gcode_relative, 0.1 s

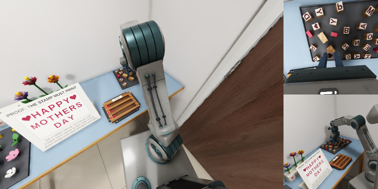R 563 50 80, 0 1 -100, 21 -98 -1, 23. Camera -4 129 531, 59 -18 -79, -28 -96 0

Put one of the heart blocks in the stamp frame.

G91 G1 X-18.0 Y6.3 Z-0.5 A-0.4 B0.1 C-8.7 S0.0
